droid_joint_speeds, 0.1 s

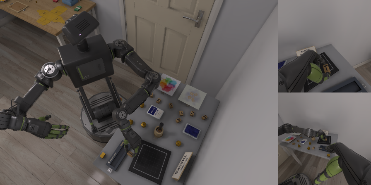R joints 67 56 -16 97 -69 101 -154, 403 -256 294, -32 51 -80, 85 53 0, 96, tips 15 -12 123, 21 106 124, 4 106 125, -13 107 122, -28 104 102. L joints 86 18 -85 86 -144 78 -70, 641 12 107, 35 -31 -89, -85 -50 -16, 14, tips 15 -27 124, 16 -66 125, 6 -45 62, -10 -42 56, -22 -42 51. Torso joints 303. Base. Camera 895 -56 1113, -49 23 -84, 44 90 0

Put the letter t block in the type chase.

[0.00, 0.00, 0.00, 0.00, 0.00, 0.00, 0.01, 0.00, 0.000, 0.000, 0.000, 0.000, 0.000, 0.000, 0.000, 0.000, 0.000, 0.000, 0.000, 0.000, 0.000, 0.000, 0.000, -0.01, -0.65, -0.13, -0.43, -0.16, 0.19, 0.23, 1.00, 0.000, 0.000, 0.000, 0.000, 0.000, 0.000, 0.000, 0.000, 0.000, 0.000, 0.000, 0.000, -0.007, -0.009, -0.018, 0.000, 0.000, 0.000, 0.00]
